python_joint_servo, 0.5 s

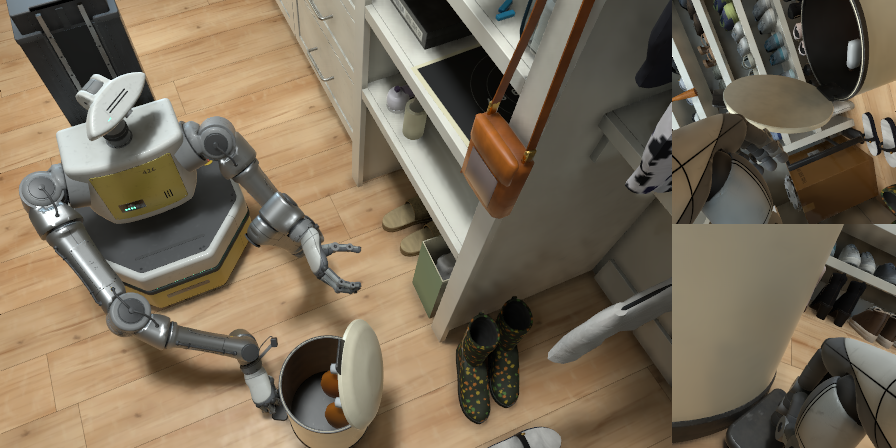R joints 72 1 -97 49 -156 51 -65, 700 143 28, 25 21 -95, 96 -17 22, 0, tips 23 48 87, 18 53 135, 6 47 80, -11 43 72. L joints 36 26 0 133 -10 -103 -51, 591 433 521, 41 84 -34, -90 44 0, 87, tips 10 1 134, 25 -102 136, 7 -102 136, -11 -103 131. Torso joints 50. Camera 1142 171 1823, -46 18 -87, 39 92 -1
right.servo_j([1.258, 0.011, -1.685, 0.848, -2.729, 0.884, -1.132])
right.gripper.move(0.000)
right.move_thumb(0.023, 0.048, 0.087)
right.move_index(0.018, 0.053, 0.135)
right.move_middle(0.006, 0.047, 0.080)
right.move_ring(-0.011, 0.043, 0.072)
left.servo_j([0.634, 0.461, -0.002, 2.314, -0.181, -1.804, -0.886])
left.gripper.move(0.087)
left.move_thumb(0.010, 0.001, 0.134)
left.move_index(0.025, -0.102, 0.136)
left.move_middle(0.007, -0.102, 0.136)
left.move_ring(-0.011, -0.103, 0.131)
torso.move(0.050)

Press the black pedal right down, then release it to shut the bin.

right.servo_j([1.263, 0.020, -1.684, 0.859, -2.718, 0.888, -1.136])
right.move_index(0.016, 0.067, 0.138)
right.move_ring(-0.011, 0.043, 0.071)
left.servo_j([0.635, 0.461, -0.005, 2.312, -0.184, -1.803, -0.885])
left.move_thumb(0.011, 0.001, 0.134)
left.move_middle(0.006, -0.102, 0.136)
